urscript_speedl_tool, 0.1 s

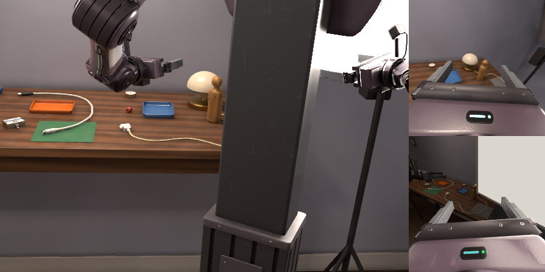R 343 316 1196, -53 16 83, 81 -19 55, 110. L -94 399 1416, 43 7 90, 90 -14 -42, 110. Base. Camera 635, 3 39 92, 100 -7 0

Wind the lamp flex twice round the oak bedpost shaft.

speedl(in_tool([0.000, 0.000, 0.000, 0.00, 0.00, 0.00]), a=5) # right
rq_move(0) # right
speedl(in_tool([0.000, 0.000, 0.000, 0.00, 0.00, 0.00]), a=5) # left
rq_move(0) # left
set_base([0.000, 0.000, 0.00])
